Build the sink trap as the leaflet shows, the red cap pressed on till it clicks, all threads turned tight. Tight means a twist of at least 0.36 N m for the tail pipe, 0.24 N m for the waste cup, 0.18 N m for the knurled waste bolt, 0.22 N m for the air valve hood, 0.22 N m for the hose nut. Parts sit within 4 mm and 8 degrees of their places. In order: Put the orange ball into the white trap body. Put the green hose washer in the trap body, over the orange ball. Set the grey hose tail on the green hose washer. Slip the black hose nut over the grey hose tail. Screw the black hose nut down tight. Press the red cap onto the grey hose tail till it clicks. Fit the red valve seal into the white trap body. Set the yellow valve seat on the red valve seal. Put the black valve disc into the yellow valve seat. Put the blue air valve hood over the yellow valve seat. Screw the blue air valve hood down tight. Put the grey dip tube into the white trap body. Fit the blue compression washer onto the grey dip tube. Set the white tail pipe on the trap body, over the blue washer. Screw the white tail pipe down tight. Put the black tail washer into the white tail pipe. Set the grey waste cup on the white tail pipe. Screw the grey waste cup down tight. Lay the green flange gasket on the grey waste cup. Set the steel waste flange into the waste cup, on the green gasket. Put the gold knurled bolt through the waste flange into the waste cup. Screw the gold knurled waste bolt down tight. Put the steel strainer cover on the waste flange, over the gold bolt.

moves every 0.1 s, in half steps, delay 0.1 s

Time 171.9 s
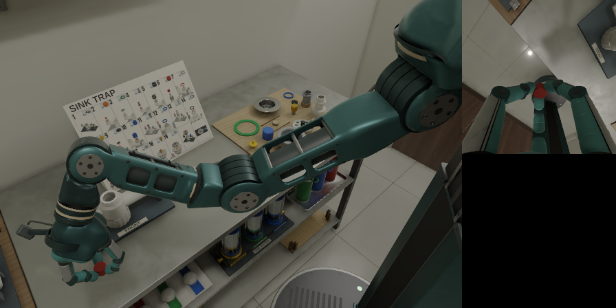C542 R429643328501600500553499585018t500484652i516509652m485509652e498612353

Ri491492495 B534500500
Ri491492495 B522500500
Ri491492495 B510500500
Ri491492495
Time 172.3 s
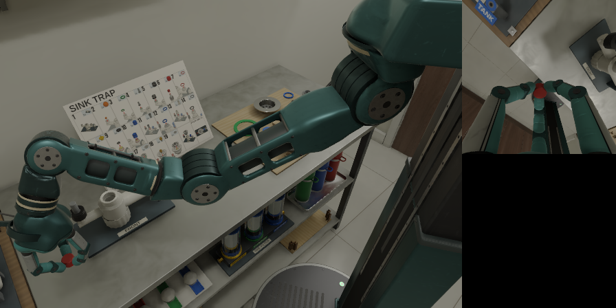C542 R414644332501600500553499585018t500484652i516509652m485509652e483612358

Ri491492495
Ri491492495
Ri491492495
Ri491492495
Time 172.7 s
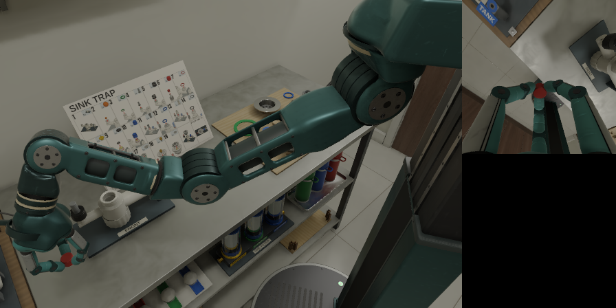C542 R415643332500600501553499585018t500484652i516509652m485509652e482612358

Ri491492495m509494496
Ri491492495m509494496
Ri491492495m509494496
Ri491492495m509494495
